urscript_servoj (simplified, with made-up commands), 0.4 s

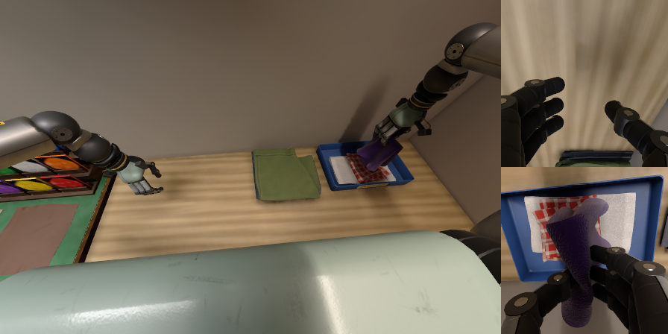R joints 124 65 -135 82 -79 12 13, 505 -561 1002, 0 -6 -100, 1 100 -6, 7, tips 0 -14 146, 23 13 147, 0 11 147, -23 13 147. L joints 94 72 -109 114 -65 4 -50, 443 329 907, 3 -24 -97, 100 -1 4, 43, tips 0 31 145, 23 -29 147, 0 -30 146, -23 -29 146. Torso joints 768. Base. Head -5 58. Camera 123 -7 1480, 53 -5 -85, -9 -100 0
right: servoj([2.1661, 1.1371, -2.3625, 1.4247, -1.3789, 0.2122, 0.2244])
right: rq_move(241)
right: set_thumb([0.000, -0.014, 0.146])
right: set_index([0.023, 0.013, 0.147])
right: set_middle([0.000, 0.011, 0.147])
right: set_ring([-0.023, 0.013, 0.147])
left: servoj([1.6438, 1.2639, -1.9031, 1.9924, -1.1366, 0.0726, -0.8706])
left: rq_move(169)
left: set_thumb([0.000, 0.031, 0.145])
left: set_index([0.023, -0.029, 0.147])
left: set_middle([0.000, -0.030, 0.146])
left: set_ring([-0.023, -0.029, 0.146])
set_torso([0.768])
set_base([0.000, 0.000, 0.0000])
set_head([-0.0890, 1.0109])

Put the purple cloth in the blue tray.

right: servoj([2.0986, 1.1171, -2.3954, 1.1679, -1.3424, 0.2622, -0.0036])
right: rq_move(255)
right: set_thumb([0.000, -0.006, 0.143])
right: set_index([0.023, 0.012, 0.146])
right: set_middle([0.000, 0.000, 0.142])
set_base([0.000, 0.000, -0.0006])
set_head([-0.0879, 1.0106])
